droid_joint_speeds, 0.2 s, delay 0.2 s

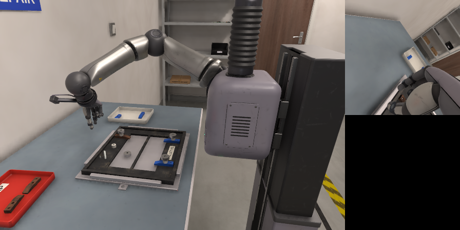R joints 119 18 53 86 97 95 -41, 530 -115 96, 0 1 -100, 12 -99 -1, 15, tips 12 20 105, 13 59 106, 6 37 62, -8 34 55. Torso joints 707. Base. Camera 124 589 458, 15 -91 -40, -99 -16 0

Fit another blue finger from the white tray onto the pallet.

[0.05, 0.38, -0.28, -0.20, 0.33, 0.20, 0.46, 0.81, 0.000, 0.000, 0.000, 0.000, 0.000, 0.000, 0.000, 0.000, 0.000, 0.000, 0.000, 0.000, -0.003, 0.000, 0.000, 0.00]
